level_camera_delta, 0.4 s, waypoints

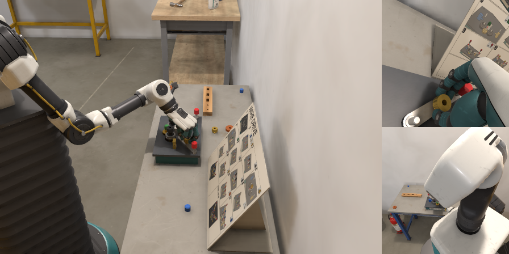R -16 807 1093, 0 100 2, 92 1 -38, 18, tips 15 28 124, 24 61 126, 6 62 125, -10 43 56, -22 42 51. Base. Camera 1696, 0 57 82, 100 0 0

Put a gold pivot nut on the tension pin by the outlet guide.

R499501498499503500485t502513496i498494498m500496498r500500499l501499501 B500500500
